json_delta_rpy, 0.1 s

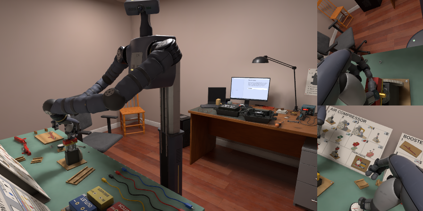R 498 -280 983, 29 51 -81, 83 29 47, 46, tips 15 16 124, 24 77 126, 7 77 126, -10 40 66, -21 39 60. L 468 -64 985, 0 0 -100, 73 69 0, 1, tips 20 -34 106, 20 -55 108, 6 -45 63, -10 -42 56, -22 -42 51. Base. Camera 637 978 1383, -54 -81 -23, -83 56 -2

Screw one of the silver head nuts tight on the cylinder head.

{"left": {"grip": 0.06, "thumb": {"thumb_x": 0.2, "thumb_y": 2.2, "thumb_z": 1.0}, "index": {"index_x": -0.8, "index_y": -1.1, "index_z": 0.1}}}
